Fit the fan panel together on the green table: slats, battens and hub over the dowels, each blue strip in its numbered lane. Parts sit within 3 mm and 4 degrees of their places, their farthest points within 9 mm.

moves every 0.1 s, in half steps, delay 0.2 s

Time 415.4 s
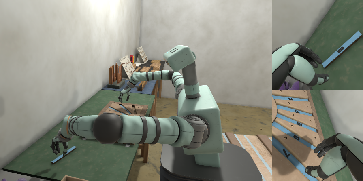C519 R483636594498600504412500452043t512512604i518568605m503567605e574584591 L416645441501600499590499455026t513480604i518441605m503441605e483575378

R502478496 L489506515502502502500
hold
R504496498
hold
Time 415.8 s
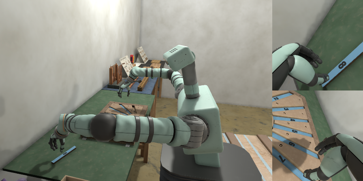C519 R482630594500600500412500452049t512509604i518571605m503570605e573584591 L411647447501600500588499453026t513480604i518441605m503441605e480578384

hold
hold
L500498496
hold
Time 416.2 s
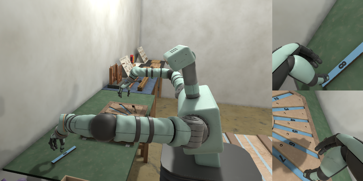C519 R483630594500600500412500452049t512509604i518571605m503570605e573584591 L412647447500600500588500453026t513480604i518441605m503441605e480579384

hold
hold
L504520498
L504542496
L502544496e493524515
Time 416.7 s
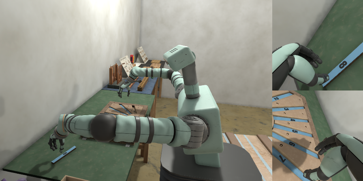C519 R483630594500600500412500452049t512509604i518571605m503570605e573584591 L411647447500600500588500453026t513480604i518441605m503441605e480579384

L502536498t500497500i500502500m500502500
L504524500500500502500t500495500i500504500m500504500
L504516498t500495500i500504500
L504508498t500496500i500504500m500504500
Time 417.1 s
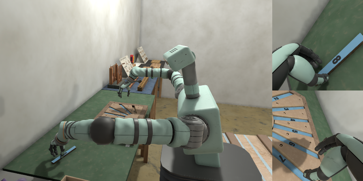C519 R483630594500600500412500452049t512509604i518571605m503570605e573584591 L411657446500600500588500453025t513479604i518441605m503441605e479583386

Lt500496500i500504500m500504500
Li500504500m500504500
Lt500498499i500501500m501500500
Lt501493498i500503499m501500500
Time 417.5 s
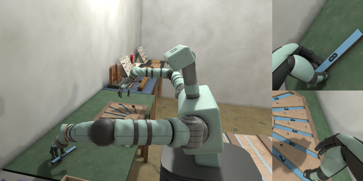C519 R483630594500600500412500452049t512509604i518571605m503570605e573584591 L411659446500600500588500453016t513475605i518446605m503446605e479584386

L502496498t501487496i500506498m500502499
L502484498t501487496i500507497m500503498
L504468500i500509497m500505498
L508448501500498500500t501488496
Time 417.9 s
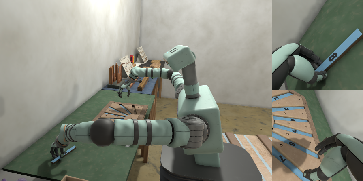C519 R483630594500600500412500452049t512509604i518571605m503570605e573584591 L411659446500600500588500453013t513472604i518447605m503446605e479584386

L515432507498496500500
L532434525496488502500
L550448544494480503500
L559468555492476503500
